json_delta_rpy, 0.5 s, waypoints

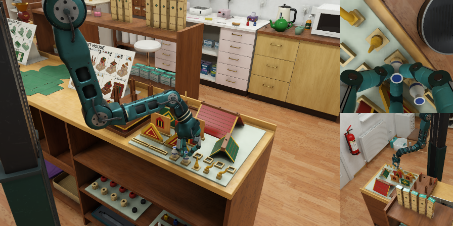R 452 -48 914, 0 -1 -100, -79 62 0, 10, tips 0 -13 152, 12 7 153, -12 7 153. Base. Camera 5 -866 1627, 36 79 -50, 91 -40 2

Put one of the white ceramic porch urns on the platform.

{"arm": {"position": {"x": 1.4, "y": 0.6, "z": 35.3}, "grip": 0.00, "thumb": {"thumb_x": 0.0, "thumb_y": 9.9, "thumb_z": -5.1}, "index": {"index_x": -12.7, "index_y": -7.8, "index_z": -8.1}, "middle": {"middle_x": 12.7, "middle_y": -7.8, "middle_z": -8.1}}}
